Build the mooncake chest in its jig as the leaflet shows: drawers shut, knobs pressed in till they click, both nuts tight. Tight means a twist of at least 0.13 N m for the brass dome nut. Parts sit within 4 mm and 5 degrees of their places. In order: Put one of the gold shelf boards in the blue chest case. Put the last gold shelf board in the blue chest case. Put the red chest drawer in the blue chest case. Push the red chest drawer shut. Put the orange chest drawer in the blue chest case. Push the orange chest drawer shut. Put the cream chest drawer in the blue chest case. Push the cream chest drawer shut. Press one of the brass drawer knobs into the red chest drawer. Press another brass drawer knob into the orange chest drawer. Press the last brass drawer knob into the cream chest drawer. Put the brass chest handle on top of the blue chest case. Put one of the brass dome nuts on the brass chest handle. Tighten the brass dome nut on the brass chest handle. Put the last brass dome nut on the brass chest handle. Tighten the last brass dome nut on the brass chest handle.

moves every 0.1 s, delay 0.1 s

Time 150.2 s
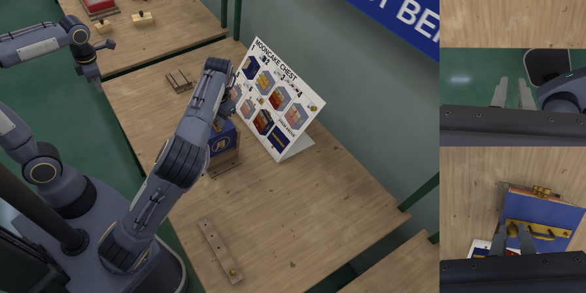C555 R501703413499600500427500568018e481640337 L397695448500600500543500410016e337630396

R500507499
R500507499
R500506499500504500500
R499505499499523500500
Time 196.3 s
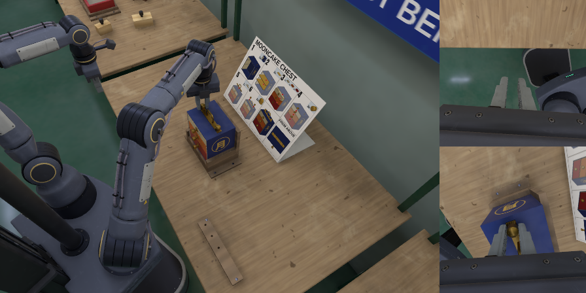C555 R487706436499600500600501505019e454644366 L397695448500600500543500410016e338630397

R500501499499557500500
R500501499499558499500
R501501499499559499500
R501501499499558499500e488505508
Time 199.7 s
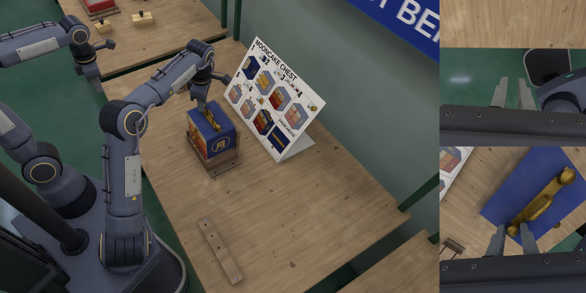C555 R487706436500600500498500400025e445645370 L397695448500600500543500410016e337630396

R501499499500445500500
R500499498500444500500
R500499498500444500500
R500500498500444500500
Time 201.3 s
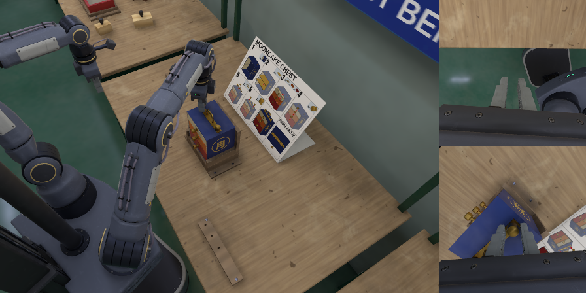C555 R488706436500600500498500600025e463644361 L397695448500600500543500410016e337630396

R500499498500444500500
R500499499500448500500
R500500499500467500500e503500499
R500500499500486500500
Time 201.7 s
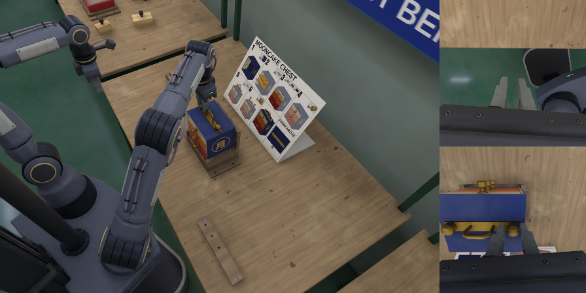C555 R488706436500600500431500572025e466644360 L397695448500600500543500410016e337630396

hold
R500499498501500500475
R500499498
hold
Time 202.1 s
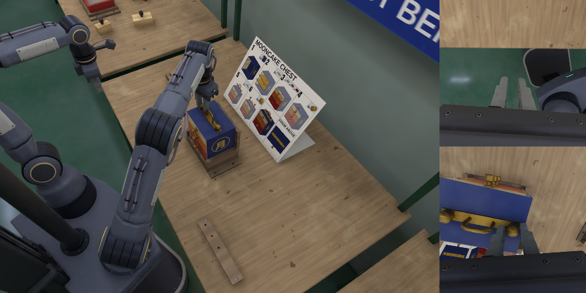C555 R488706436500600500427500568025e466643360 L397695448500600500543500410016e337630396

hold
hold
hold
R500500499500504500500
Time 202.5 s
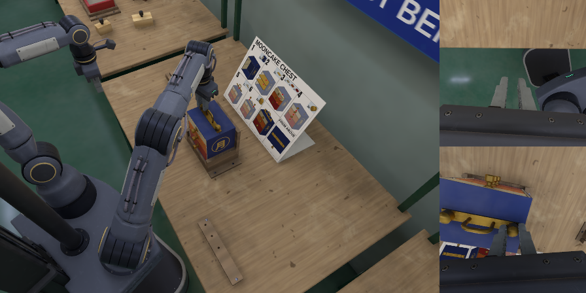C555 R487706436500600501427500568019e466643360 L397695448500600500543500410016e337630396

R500500499500523500500
R500500499500543500500
R500500499500554500500
R500500499500558500500
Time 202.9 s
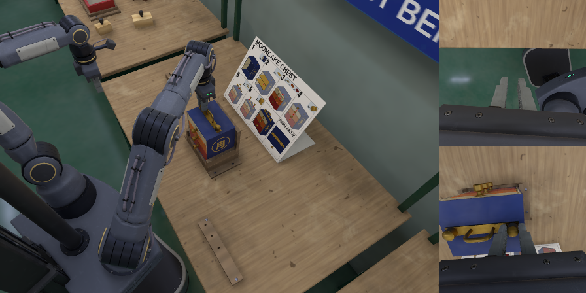C555 R487706436500600501469500595019e464643361 L397695448500600500543500410016e337630396

R500500499500558500500
R500500499500557501500e488501506
R500500498500558501500
R500500498500558500500
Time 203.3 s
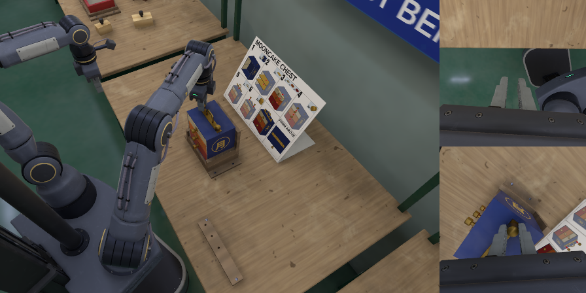C555 R487706436500600500548500588019e459643363 L397695448500600500543500410016e338630397

R500500498500558500500
R500500498500558500500
R500500498500558500500
R500500498500558500500e487503507
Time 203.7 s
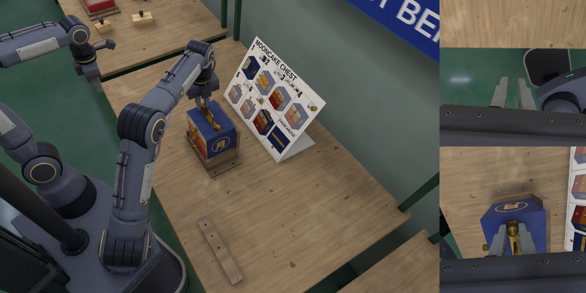C555 R487706436500600501597500525019e455643364 L397695448500600500543500410016e337630396

R500500499500558500500
R500500499500558500500
R500500498500557501500
R500500498500556501500
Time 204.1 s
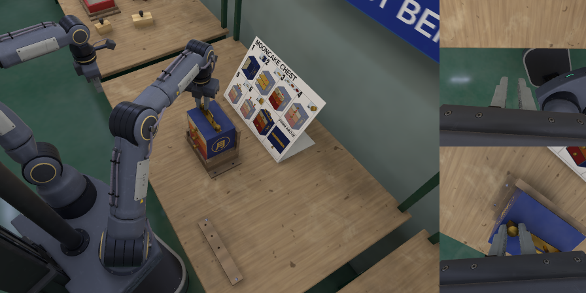C555 R487706436500600500584500446019e450644367 L397695448500600500543500410016e337630396

R500500498500557500500e487504508
R500500498500558500500
R500500498500558500500
R500500498500558500500
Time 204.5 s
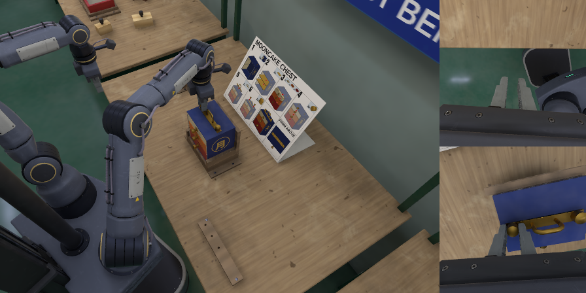C555 R487706436500600500518500402019e445646369 L397695448500600500543500410016e337630396

R500500498500557500500
R500500498500557500500e489507508
R500500498500558500500
R500500499500557500500
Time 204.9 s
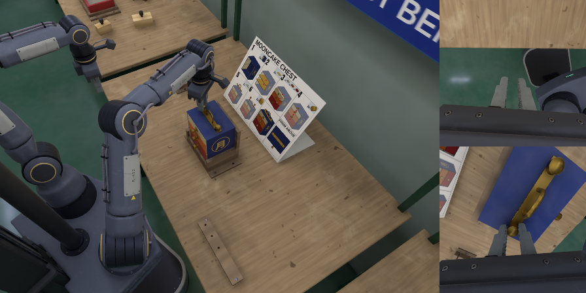C555 R487706436500600500442500419019e441648372 L397695448500600500543500410016e337630396

R500500499501558500500
R500500498501555500500
R500500498500534500500e493506506
R501500498500514500500
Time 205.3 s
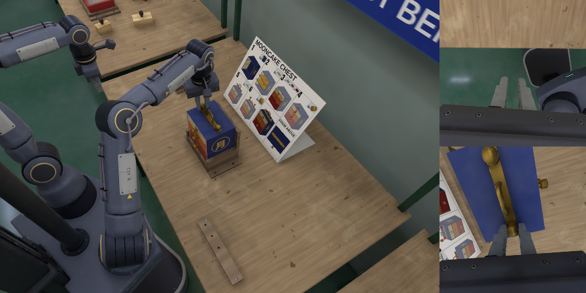C555 R487706436500600500403500476019e438650375 L397695448500600500543500410016e337630396

hold
hold
hold
R500500498500500500515
R500500498500500500506
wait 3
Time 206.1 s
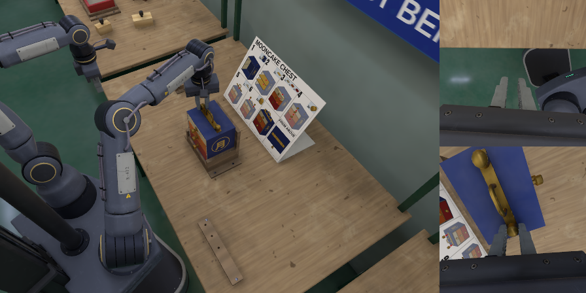C555 R487706436500600500403500478024e438650375 L397695448500600500543500410016e337630396

R500499499
R500499499500498500500
R500499499500492500500
R500499499500482500500
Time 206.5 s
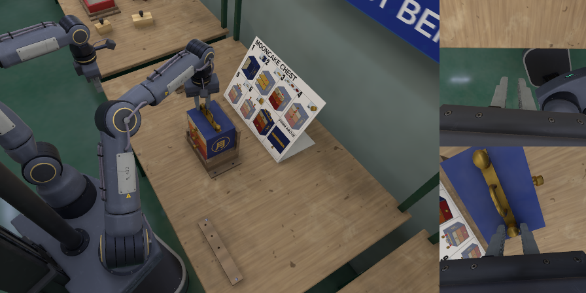C555 R487706436500600500404500473025e438650375 L397695448500600500543500410016e337630396

R500499499500466500500
R500499498500453500500
R500499498501446500500
R500499498501443500500e508495494
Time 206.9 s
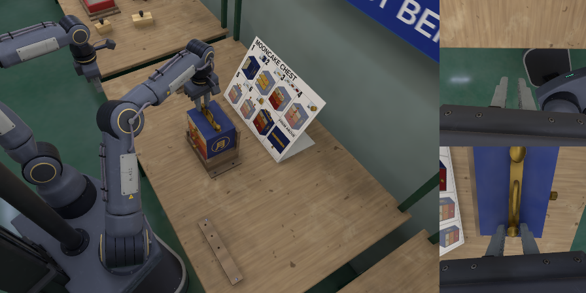C555 R487706436500600500436500424025e441648372 L397695448500600500543500410016e337630396

R501499499500444500500
R500499499500445499500
R500499499500445500500
R500499498500444500500
